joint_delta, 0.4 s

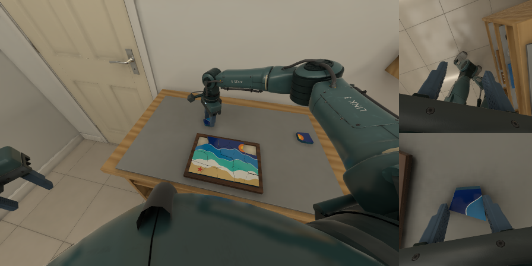R joints 89 25 -108 65 -83 74 121, 574 -175 33, 0 0 -100, 99 14 0, 52. L joints 60 89 -55 133 -87 94 75, 304 347 148, 0 0 -100, 53 -85 0, 56. Torso joints 419. Base. Head -13 48. Camera 106 -18 485, 65 -15 -74, -22 -97 0

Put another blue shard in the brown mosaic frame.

R530513514533507531423491 B500500500
